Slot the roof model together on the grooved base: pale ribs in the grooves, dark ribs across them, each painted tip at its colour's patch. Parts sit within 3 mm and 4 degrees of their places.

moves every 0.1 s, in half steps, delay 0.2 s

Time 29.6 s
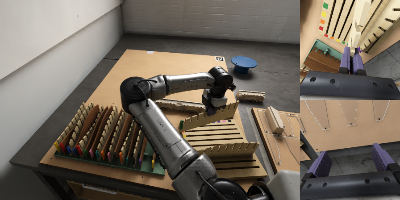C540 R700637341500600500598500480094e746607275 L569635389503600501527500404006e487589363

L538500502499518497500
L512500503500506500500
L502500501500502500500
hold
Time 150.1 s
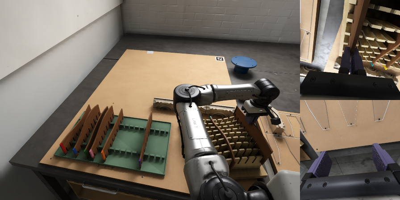C540 R700637341500600500598500481094e746608276 L615651390500600499400500494006e533609380

L500542500
L500532500
L500518500
hold
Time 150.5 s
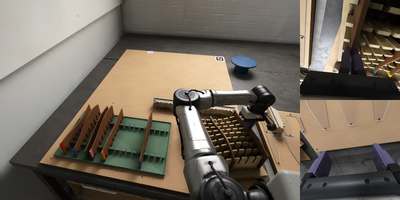C540 R700637341500600500598500481094e746608276 L615660390500600499400500494006e533614380

L500502500
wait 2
L500500500500500500514
L500500500500500500506
hold
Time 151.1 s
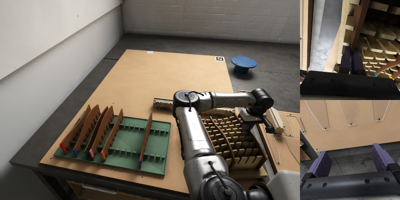C540 R700637341500600500598500481094e746608276 L615663390500600500400500494006e533615380

hold
hold
hold
hold
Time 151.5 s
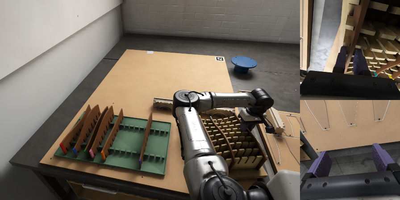C540 R700637341500600500598500481094e746608276 L614663390500600500400500494020e533615380

hold
L500486500
L500472500
L499464502
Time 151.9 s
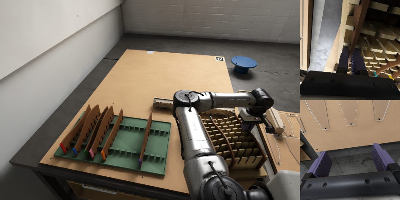C540 R700637341500600500598500481094e746608276 L615663390500600499400500494012e533615380

L493466500
L471478499500502500500
L442492500500504500503
L405500499500506500500
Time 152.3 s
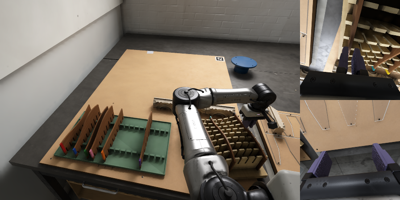C540 R700637341500600500598500481094e746608275 L614655390500600500400500494012e533612380

L380500498500506500500
L368500498499508502500
L366502498499508502500e379490457
Re503492499 L366502498500508500500
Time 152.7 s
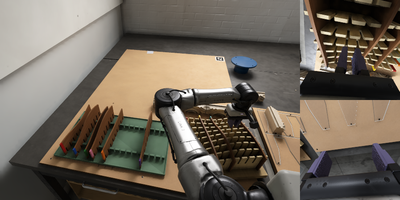C540 R700637341500600500598500481094e746608275 L593655390501600500400501498015e515611377

L366500498500508500500
L364500497499508502500
L365500496499508502500
L367500497500508500500
